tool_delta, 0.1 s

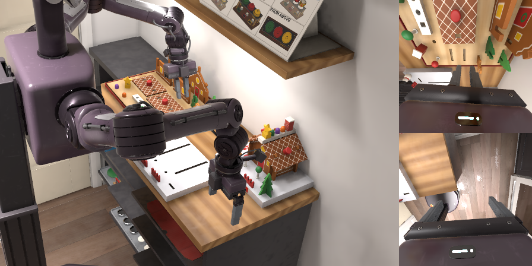R 121 977 1015, 0 100 0, 45 0 -89, 110. L 1 1058 1668, 14 95 -26, 90 -1 44, 20. Base. Camera 1169, 3 59 80, 100 -6 0

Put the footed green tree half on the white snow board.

R500500500 L522539494497496491500
